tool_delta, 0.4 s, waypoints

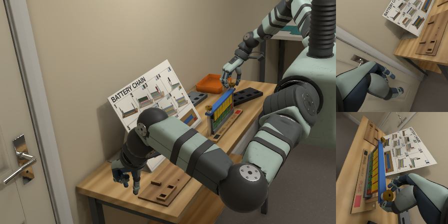R 225 685 1656, -1 100 1, -94 0 -34, 34, tips 13 16 104, 20 63 105, 6 63 105, -9 34 55. L -140 629 880, 0 100 0, 64 -1 -77, 16, tips 13 -19 105, 13 -60 105, 5 -36 62, -9 -34 55. Base. Camera 1623, -3 43 90, 100 7 0

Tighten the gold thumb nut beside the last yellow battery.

R500499499499499402490t500506500i500494500m500495500r500501499 L500500500500500500501t500500500i500501500m500500500r500500499 B500500500
